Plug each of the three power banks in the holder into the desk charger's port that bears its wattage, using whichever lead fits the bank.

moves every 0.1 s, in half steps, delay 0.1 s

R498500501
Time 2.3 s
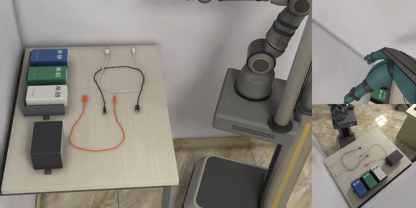C545 R496700592407496463463520591081t513490603i518589604m503590605e625693568

R498494501
R498480501e500482500
R499462503e500464500
R499448503e500450500
R499448503e500448500
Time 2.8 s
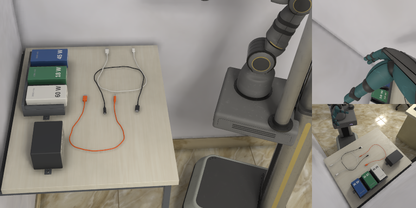C545 R496697592407496463463520591081t513490603i518589604m503590605e625690568

R498454501e498448501
R498472501e499464503
hold
hold
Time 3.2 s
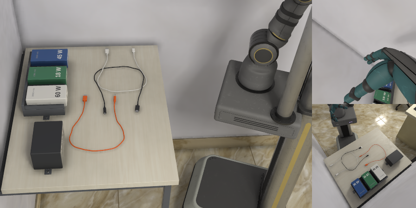C545 R496689592407496463463520591081t513490603i518589604m503590605e625681568

hold
hold
hold
R497504507503500498500
R490522522516504492500
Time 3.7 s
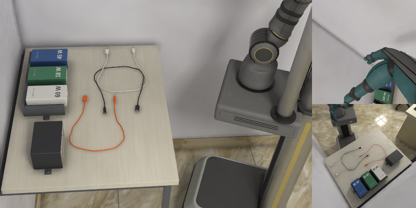C545 R496689592407496463463520591081t513490603i518589604m503590605e625681568

R479554550538508481500
R473594585564510467500
R474636615587510454500
R486674640603504439500
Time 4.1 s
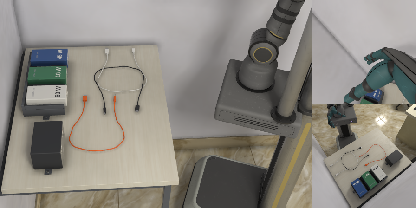C545 R493700602407518469469499595081t513490603i518589604m503590605e620680568

R506706654610496427500
R533728656611484417500
R561738645603472415500e393516571
R586736623590462417500e408526587
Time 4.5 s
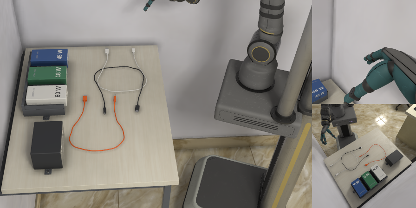C545 R496739630429570497454457577081t513490603i518589604m503590605e601678575

R601720595573456424500e429534595
R604692563556452435500e450538590
R596656537541456449500e466538575
R574614518526466463500e479530558
